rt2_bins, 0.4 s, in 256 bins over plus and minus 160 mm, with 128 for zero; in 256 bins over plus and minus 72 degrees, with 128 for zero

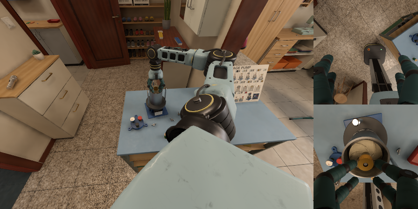R 384 -497 235, -11 13 -98, -77 -64 0, 30, tips 18 -23 131, 19 23 131, -19 21 131, -19 -22 131. L 440 182 560, 0 0 -100, 0 -100 0, 112, tips 19 66 131, 19 -66 131, -19 -66 131, -19 66 131. Base. Head -57 50. Camera 95 -66 697, 35 -54 -77, -83 -55 0

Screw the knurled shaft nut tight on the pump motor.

0 125 116 128 128 127 217 187 128 128 128 128 128 128 128 128 128 128 128 128 128 128 128 128 128 128 0 128 128 128 128 128 128 128 128 128 128 128 128 128 128 128 128 128
